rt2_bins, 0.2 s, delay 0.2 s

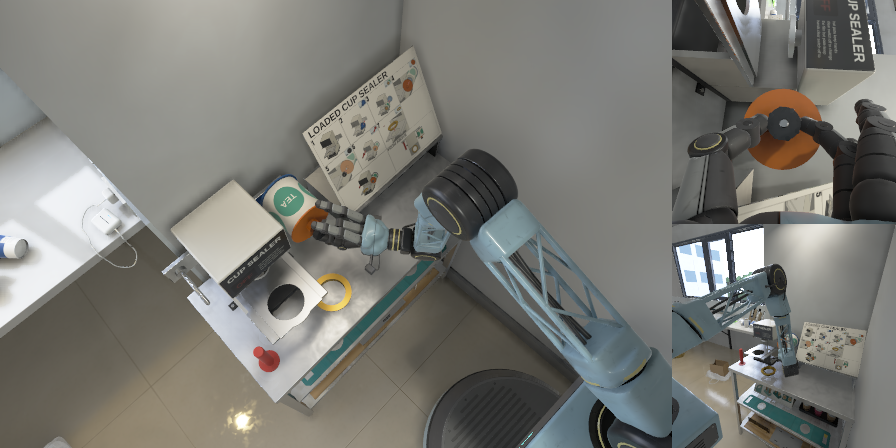R 827 115 190, 76 65 0, 0 0 100, 37, tips 0 -32 175, 30 99 175, 0 29 178, -30 100 175. Base. Camera 361 377 1281, 38 -25 -89, -65 -75 -7

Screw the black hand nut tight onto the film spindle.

0 128 128 128 127 127 128 181 128 124 128 128 131 126 128 133 129 128 131 126 128 128 128
